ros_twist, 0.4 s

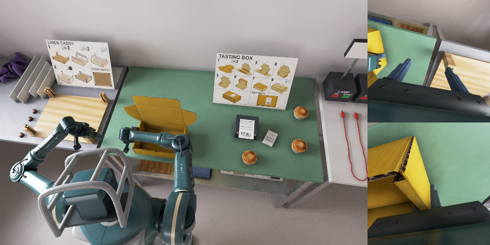R 485 123 24, 42 0 -91, 0 100 0, 9. L 393 332 146, 21 -1 -98, 0 100 -1, 87. Base. Camera -60 -339 1220, 48 17 -86, 17 -98 -9

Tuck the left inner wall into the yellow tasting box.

right_twist: {linear: {x: 0.000, y: 0.000, z: 0.000}, angular: {x: 0.00, y: 0.00, z: 0.00}}
right_gripper: {position: 0.008}
left_twist: {linear: {x: 0.000, y: 0.000, z: 0.000}, angular: {x: 0.00, y: 0.00, z: 0.00}}
left_gripper: {position: 0.087}
cmd_vel: {linear: {x: 0.069, y: -0.137}, angular: {z: -0.008}}
